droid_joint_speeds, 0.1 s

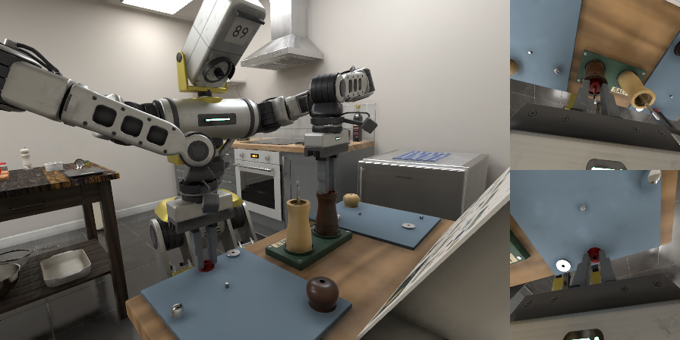R joints 112 44 -126 125 -89 64 74, 348 -172 28, 0 0 -100, 2 -100 0, 17. L joints 109 33 -103 107 -76 83 82, 407 106 128, 0 0 -100, 20 -98 0, 21. Torso joints 384. Base. Camera 792 -356 284, -81 56 -19, 58 81 -5

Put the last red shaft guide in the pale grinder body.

[0.00, 0.00, 0.00, 0.00, 0.00, 0.00, 0.00, 0.90, 0.00, 0.00, 0.00, 0.00, 0.00, 0.00, 0.00, 0.72, 0.000, 0.000, 0.000, 0.00]
